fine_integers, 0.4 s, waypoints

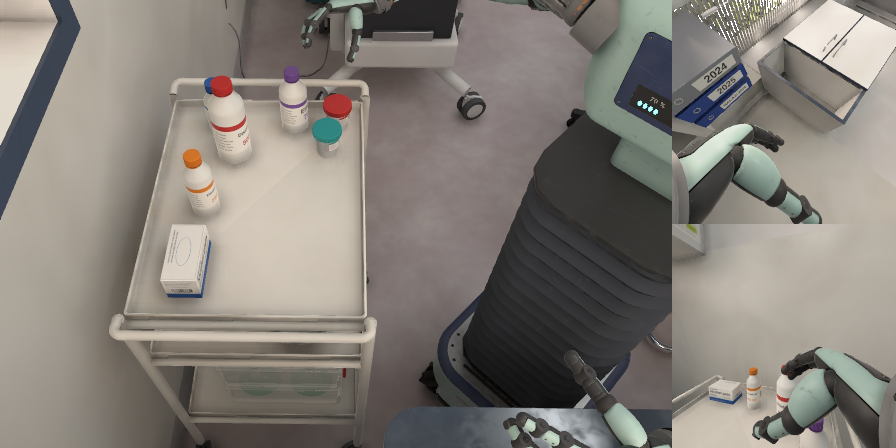R 233 -534 1039, 72 33 -61, 59 -75 29, 66, tips 13 1 105, 18 79 106, 3 81 105. L 565 87 1211, -4 -98 17, -96 -1 -29, 81, tips 13 10 103, 18 -89 104, 3 -89 105. Camera 820 82 1711, -40 -41 -82, -72 70 0
23288,-53430,103940,-25684,-10927,-13818,6647,1281,114,10459,1771,7930,10553,346,8113,10522,56525,8676,121123,9113,-12908,14934,8060,1271,1026,10333,1783,-8897,10429,341,-8945,10527

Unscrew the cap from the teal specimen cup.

23692,-55005,97608,-29335,-14250,-7695,6969,1278,-153,10395,1771,8083,10494,344,8088,10522,56540,8659,121213,9127,-12911,14937,8060,1268,1025,10334,1784,-8896,10429,341,-8945,10527
